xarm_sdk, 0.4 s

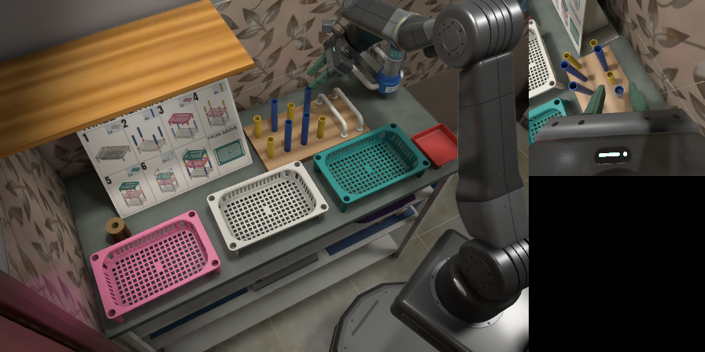R 677 -201 189, 45 43 -78, 71 -70 1, 41. Camera 189 515 1000, 38 -40 -83, -74 -67 -2
arm.set_servo_cartesian([677.0, -201.0, 189.0, 179.0, -38.4, 45.8])
arm.set_gripper_position(313)

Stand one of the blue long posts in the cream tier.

arm.set_servo_cartesian([683.6, -210.5, 173.2, 180.1, -39.0, 42.1])
